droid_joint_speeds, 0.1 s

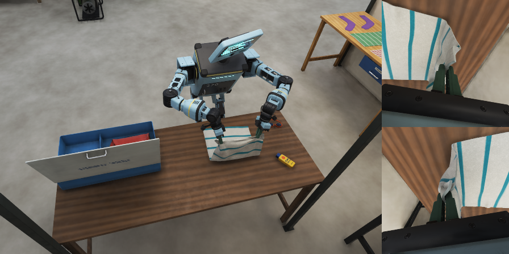R joints 125 35 -92 85 -87 72 -37, 631 -154 213, 28 24 -93, -96 9 -26, 4. L joints 123 26 -89 78 -87 74 -42, 638 96 210, 24 -26 -94, 97 -3 25, 5. Torso joints 399. Base. Camera 1544 -614 1488, -63 18 -75, 24 97 3

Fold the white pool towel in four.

[0.00, 0.20, -0.01, 0.46, -0.09, -0.02, 0.28, 1.00, -0.03, 0.19, 0.00, 0.43, -0.03, -0.03, 0.13, 0.97, 0.000, 0.000, 0.000, 0.00]
